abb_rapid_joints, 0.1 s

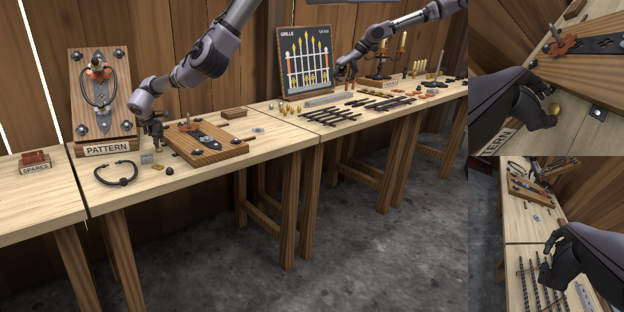R joints -56 63 138 40 -32 -12, 231 -300 1033, 0 0 -100, 62 78 0, 7, tips 15 31 109, 22 61 110, 5 44 74, -11 40 66, -27 37 60. L joints 11 34 55 73 -50 -67, 449 500 861, 3 -2 -100, -87 48 -3, 41, tips 15 -19 124, 23 -75 126, 5 -75 125, -11 -40 66, -27 -37 60. Torso joints 663. Base. Camera -668 814 1323, 78 -46 -43, -52 -85 -3
T_ROB_R: MoveAbsJ [-55.9,62.9,137.6,39.8,-31.6,-11.6], vmax, fine, tool0;
T_ROB_R: g_MoveTo 6.8;
T_ROB_R: Set_thumb [15.5,30.7,108.6];
T_ROB_R: Set_index [22.2,61.5,109.5];
T_ROB_R: Set_middle [5.0,43.6,74.4];
T_ROB_R: Set_ring [-11.3,40.0,66.2];
T_ROB_R: Set_little [-27.0,37.3,59.6];
T_ROB_L: MoveAbsJ [10.6,33.6,55.4,72.6,-50.1,-67.4], vmax, fine, tool0;
T_ROB_L: g_MoveTo 40.9;
T_ROB_L: Set_thumb [14.9,-18.7,124.3];
T_ROB_L: Set_index [23.0,-74.6,125.5];
T_ROB_L: Set_middle [5.0,-74.6,125.1];
T_ROB_L: Set_ring [-11.3,-40.1,66.4];
T_ROB_L: Set_little [-27.0,-37.5,60.1];
Set_torso [663.2];
Set_base [0.0,0.0,0.0];

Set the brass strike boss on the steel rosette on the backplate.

T_ROB_R: MoveAbsJ [-55.9,62.9,137.6,39.9,-31.6,-11.6], vmax, fine, tool0;
T_ROB_R: g_MoveTo 6.3;
T_ROB_R: Set_thumb [15.5,31.3,108.4];
T_ROB_R: Set_index [22.2,61.3,109.4];
T_ROB_R: Set_middle [5.0,43.8,73.9];
T_ROB_R: Set_ring [-11.4,40.0,65.5];
T_ROB_R: Set_little [-27.2,37.9,58.9];
T_ROB_L: MoveAbsJ [15.0,31.9,46.3,74.2,-49.2,-74.5], vmax, fine, tool0;
T_ROB_L: g_MoveTo 41.4;
T_ROB_L: Set_thumb [15.3,-18.3,124.4];
T_ROB_L: Set_index [23.2,-74.7,125.5];
T_ROB_L: Set_middle [5.0,-74.3,125.3];
T_ROB_L: Set_ring [-11.3,-40.1,67.0];
T_ROB_L: Set_little [-27.1,-36.7,59.6];
